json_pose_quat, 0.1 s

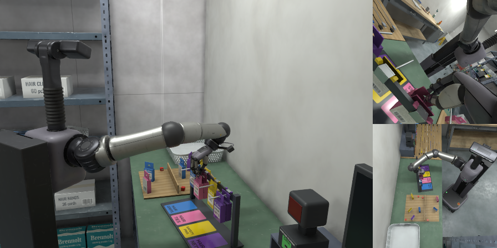R 415 -387 202, -6 5 -100, -84 54 8, 0, tips 13 33 104, 20 44 105, 5 44 105, -8 36 48. Base. Camera -597 -968 721, 82 52 -26, 54 -84 1
{"arm": {"position": [0.415, -0.387, 0.202], "rotation": [0.016, 0.476, -0.879, -0.034], "gripper": 0.000, "thumb": [0.013, 0.033, 0.104], "index": [0.020, 0.044, 0.105], "middle": [0.005, 0.044, 0.105], "ring": [-0.008, 0.036, 0.048]}, "base": [0.000, 0.000, 0.000]}

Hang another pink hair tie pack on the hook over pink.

{"arm": {"rotation": [0.015, 0.476, -0.879, -0.034], "gripper": 0.002, "thumb": [0.013, 0.031, 0.104], "index": [0.020, 0.046, 0.105], "middle": [0.006, 0.046, 0.105]}}
